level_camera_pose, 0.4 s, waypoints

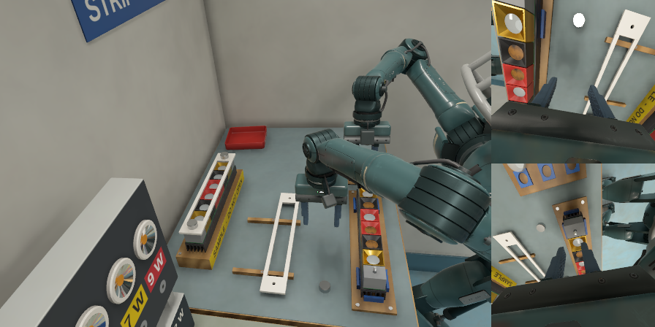R 246 581 788, -4 97 -22, 98 0 -21, 30. L 104 608 633, -1 100 2, -98 -1 22, 60. Base. Camera 715, -7 56 83, 99 12 0
R561645447496597478598500479030 L526652408499600502402499522060 B500500500

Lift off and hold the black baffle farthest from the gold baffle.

R557649415490587452598500479030 L552652395500600501402500522060
